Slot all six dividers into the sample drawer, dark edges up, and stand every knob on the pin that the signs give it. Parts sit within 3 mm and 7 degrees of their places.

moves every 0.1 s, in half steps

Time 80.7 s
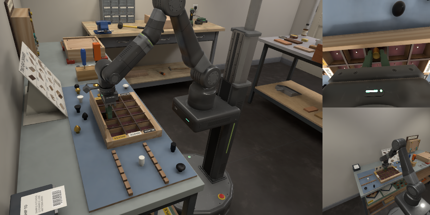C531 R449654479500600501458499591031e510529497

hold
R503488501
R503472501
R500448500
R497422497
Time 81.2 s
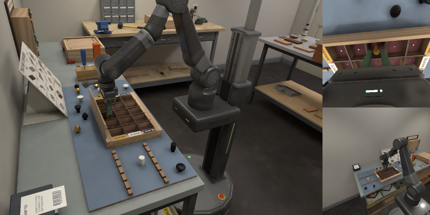C531 R449646479500600501458499591027e513526499

R486410489500500500517
R469416477
R450446463
R436486450
R426520444
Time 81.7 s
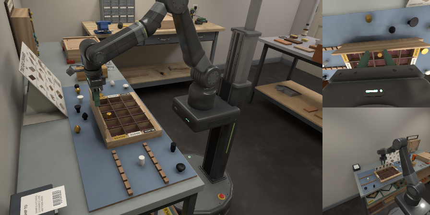C531 R436632469500600501458499591044e513527498

R425534442498500501500
R431540446
R438546451
R456546465
R479538483
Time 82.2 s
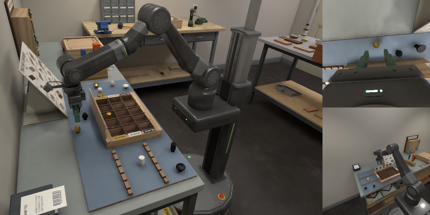C531 R420645456500600500458500591044e498544487

R494524496
hold
hold
R503498501
hold
R501506502
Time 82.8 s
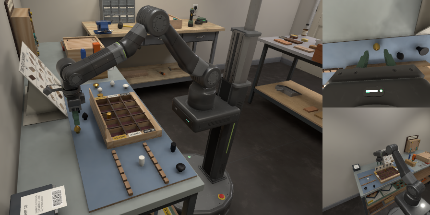C531 R419647456500600500458500591044e496545486

R501518502
R501532502
R501544502
R501542502
R501532502
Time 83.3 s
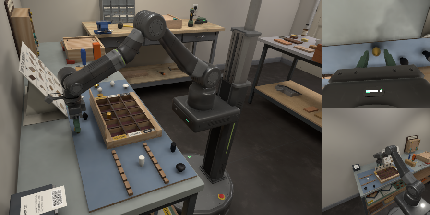C531 R419657456500600500458500591044e493549485

R501520502
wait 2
R503498501500500500460
R503498501500500500460
R503498501500500500460
hold
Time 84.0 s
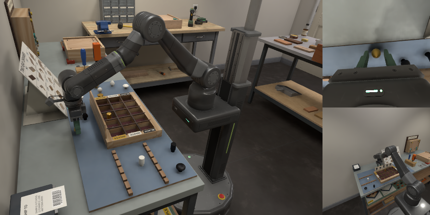C531 R419659456500600500458500591044e493551484

hold
R500498500500500500472
hold
hold
hold
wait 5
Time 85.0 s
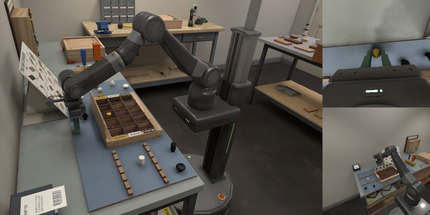C531 R419659456500600500458500591027e493551484

R501482502
R501462502
R503434501
R503412503
R503400507
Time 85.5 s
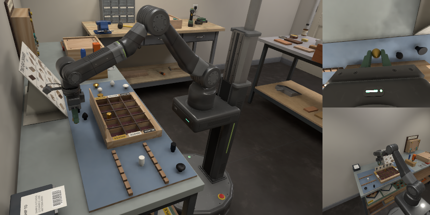C531 R419646456500600500458500591027e496545487

R506404517
R516428545
R525454574
R529478592
R531492596
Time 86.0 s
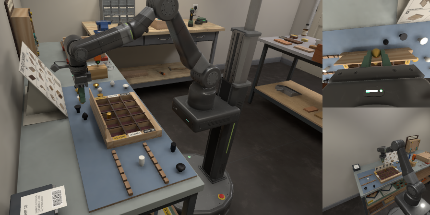C531 R423629471500600500458500591027e504533497

R533498597
R533498597
R531502598
R532508595
R528522580
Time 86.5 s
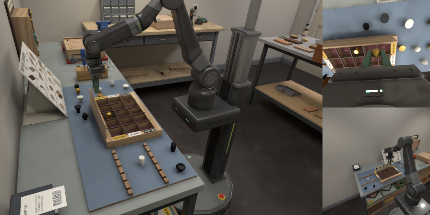C531 R433631500500600500458500591027e511524511

R521538561
R515554542
R510560526
R507560515
R506560508
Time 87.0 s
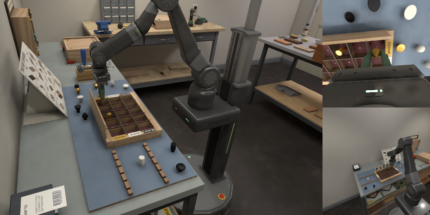C531 R435647509500600500458500591027e506527513

R503548503
R503532501
R503514501
R503504501
hold
hold
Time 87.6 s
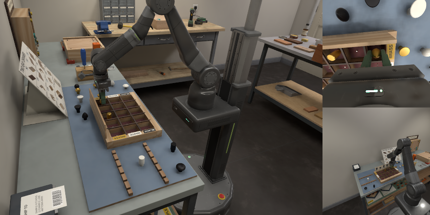C531 R435653510500600500458500591027e502530512

R502500499
R502502499
R502504499
R502506499
R503508501
